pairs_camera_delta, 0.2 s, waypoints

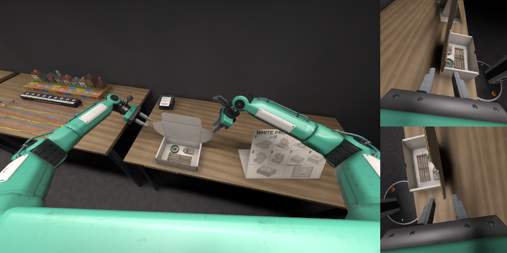R 130 3 701, -41 53 74, 22 -74 64, 38. L -254 -25 792, 80 51 32, -21 74 -64, 38. Base. Camera 782, 0 -65 -76

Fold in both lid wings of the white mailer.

R: position x=-10 y=+19 z=+23 rotation rx=+0.1 ry=+0.1 rz=+0.3 | L: position x=+30 y=+21 z=+9 | base forward=+0 left=+0 turn_left=+0.0
